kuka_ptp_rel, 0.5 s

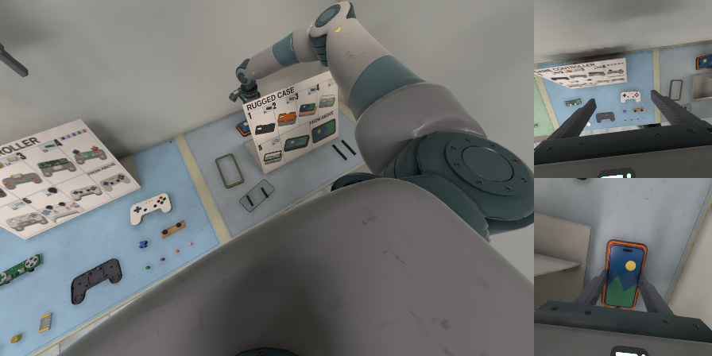R joints 86 31 -125 67 -77 55 119, 708 -315 19, 0 0 -100, 100 6 0, 72. L joints 101 34 -72 72 91 -115 40, 697 283 469, 0 0 -100, 0 -100 0, 128. Torso joints 796. Base. Head -32 63. Camera 111 -33 698, 38 -24 -89, -52 -85 0

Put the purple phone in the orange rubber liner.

R: PTP_REL {A1 -0.36, A2 -0.26, A3 0.05, A4 -0.40, A5 0.00, A6 -0.15, A7 -0.07}
R: GRIP(63.6)
L: PTP_REL {A1 0.00, A2 -0.02, A3 -0.01, A4 -0.06, A5 -0.02, A6 0.01, A7 -0.03}
